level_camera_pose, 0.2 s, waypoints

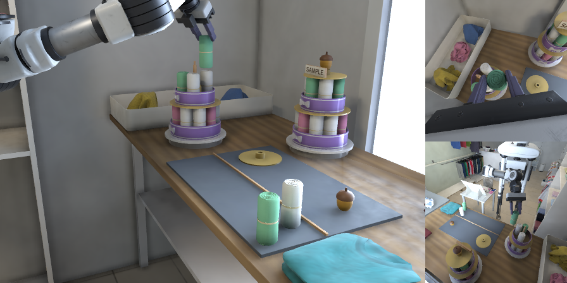R -21 85 1317, 36 75 56, 84 -1 -54, 40. Base. Camera 449, 0 31 95, 100 0 0
R495521579536575556584499446040 B500500500

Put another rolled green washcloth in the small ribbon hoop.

R494522582536575556584499446030
